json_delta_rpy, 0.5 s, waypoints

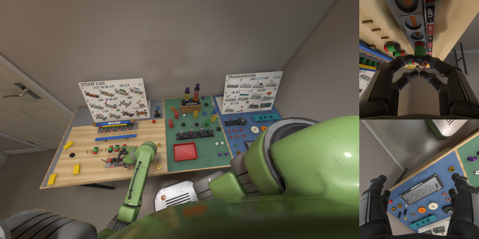R 111 -566 178, 0 0 -100, 68 73 0, 126, tips 18 -74 147, 18 74 147, -18 74 147, -18 -74 147. L 382 243 85, 28 69 -66, -93 36 -1, 18, tips 18 16 147, 18 -18 147, -18 -8 144, -18 9 145. Base. Camera 98 -22 792, 52 -16 -84, -29 -96 0

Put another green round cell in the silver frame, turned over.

{"right": {"position": {"x": 0.0, "y": -0.1, "z": -0.1}}, "left": {"position": {"x": 0.6, "y": 0.2, "z": -5.3}, "rotation": {"roll": -1.5, "pitch": 0.7, "yaw": 0.0}, "grip": 0.02, "thumb": {"thumb_x": 0.0, "thumb_y": -5.0, "thumb_z": -1.7}, "index": {"index_x": 0.0, "index_y": 7.6, "index_z": -2.7}, "middle": {"middle_x": 0.0, "middle_y": 0.2, "middle_z": -0.4}, "ring": {"ring_x": 0.0, "ring_y": -0.4, "ring_z": -0.5}}, "base": {"forward": -0.1, "left": 0.2, "turn_left": 0.0}}
